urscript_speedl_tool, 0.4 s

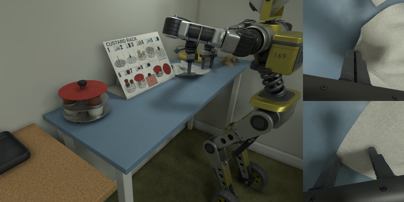R 388 448 1372, 0 100 0, -96 0 -28, 54. L 230 416 1185, 1 100 0, 14 0 99, 2. Base. Camera 463, 0 46 89, 100 0 0

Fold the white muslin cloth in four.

speedl(in_tool([0.000, 0.000, 0.015, -0.01, 0.02, 0.00]), a=5) # right
rq_move(129) # right
speedl(in_tool([0.000, 0.000, 0.000, 0.00, 0.00, 0.00]), a=5) # left
rq_move(255) # left
set_base([0.000, 0.000, 0.000])
